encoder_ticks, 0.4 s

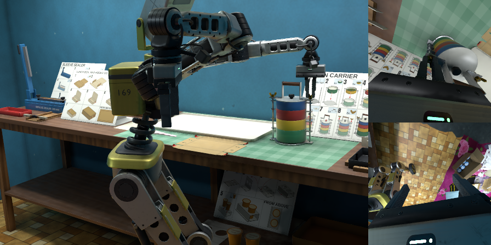R joints 118 12 69 104 60 96 57, 160 -554 1116, 0 0 -100, 0 -100 0, 110. L joints 95 36 -90 47 -89 95 -92, 588 342 987, 0 0 -100, -97 23 0, 12. Torso joints 391. Base. Camera 332 -1577 1349, -13 96 -23, 99 12 -5
3389,2189,2837,3229,2732,3139,2699,110,3134,2452,1025,2579,1038,3134,1002,12,391,0,0,2048

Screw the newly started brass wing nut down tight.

3389,2189,2837,3229,2732,3139,2699,110,3133,2452,1026,2579,1037,3134,941,0,391,0,0,2048
